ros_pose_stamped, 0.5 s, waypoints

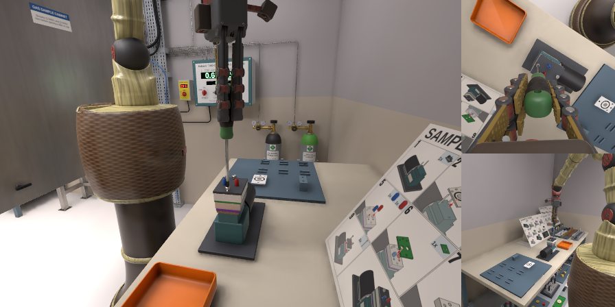R 404 -480 298, -1 0 -100, -35 94 0, 30. Camera 426 -908 336, -4 96 -28, 100 3 -3
pose: {position: {x: 0.4039, y: -0.4799, z: 0.2979}, orientation: {x: 0.179, y: -0.984, z: 0.001, w: 0.004}}
gripper: {position: 0.0302}

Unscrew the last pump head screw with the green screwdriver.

pose: {position: {x: 0.4000, y: -0.4777, z: 0.2961}, orientation: {x: 0.686, y: -0.727, z: -0.002, w: -0.001}}
gripper: {position: 0.0001}
